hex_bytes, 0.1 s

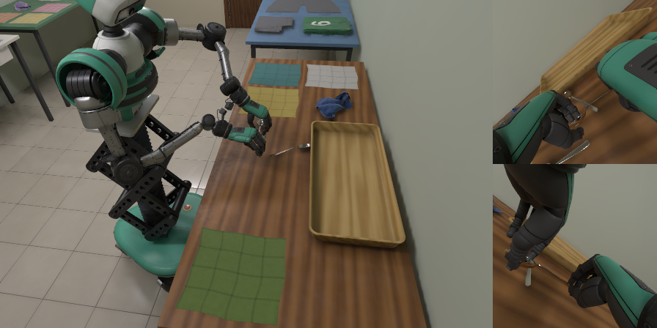R 22 808 999, 48 87 -10, 85 -49 -17, 0, tips 16 43 122, 22 55 125, 4 56 124, -13 57 121, -27 55 109. L 27 802 1112, 5 100 -1, -98 6 21, 17, tips 15 -31 124, 21 -63 125, 4 -63 125, -12 -63 121, -27 -66 109. Base. Camera 1680, -2 66 75, 100 3 0

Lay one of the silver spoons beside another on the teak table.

800800800800800800FFF800800800800800800800800800800800800800800800800800800800800800C63800800800800800800800800800800800800800800800800800800
